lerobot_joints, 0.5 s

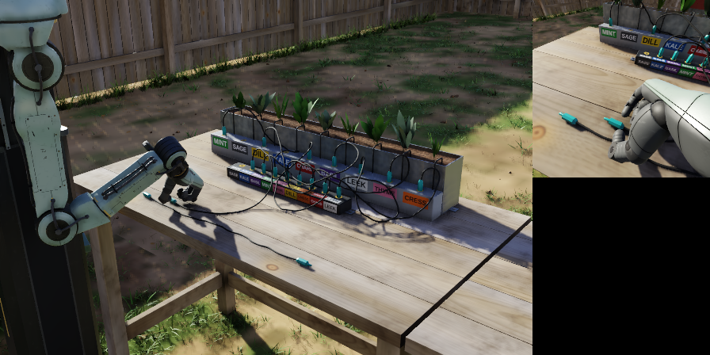R joints -68 -8 128 33 -97 -3, 65 364 13, -46 -14 -88, -4 99 -13, 17, tips 22 31 129, 23 82 131, 7 52 90, -14 48 79. Torso joints 640. Base. Camera 1410 -623 760, -64 66 -38, 73 69 -3
{"j1.pos": -67.7, "j2.pos": -8.1, "j3.pos": 127.8, "j4.pos": 33.2, "j5.pos": -97.2, "j6.pos": -2.5, "grip.pos": 15, "thumb_x.pos": 22.1, "thumb_y.pos": 30.9, "thumb_z.pos": 128.8, "index_x.pos": 22.7, "index_y.pos": 81.8, "index_z.pos": 130.9, "middle_x.pos": 7.5, "middle_y.pos": 52.1, "middle_z.pos": 89.6, "ring_x.pos": -13.7, "ring_y.pos": 48.2, "ring_z.pos": 79.3, "t1.pos": 639.7, "forward.pos": 0.0, "left.pos": 0.0, "turn_left.pos": 0.0}

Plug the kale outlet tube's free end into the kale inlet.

{"j1.pos": -71.1, "j2.pos": -7.5, "j3.pos": 126.2, "j4.pos": 29.4, "j5.pos": -97.3, "j6.pos": -0.7, "grip.pos": 7, "thumb_x.pos": 22.1, "thumb_y.pos": 35.8, "thumb_z.pos": 128.8, "index_x.pos": 23.7, "index_y.pos": 71.6, "index_z.pos": 130.5, "middle_x.pos": 7.4, "middle_y.pos": 52.1, "middle_z.pos": 88.9, "ring_x.pos": -13.8, "ring_y.pos": 48.2, "ring_z.pos": 79.4, "t1.pos": 639.7, "forward.pos": -0.2, "left.pos": 0.0, "turn_left.pos": 0.0}
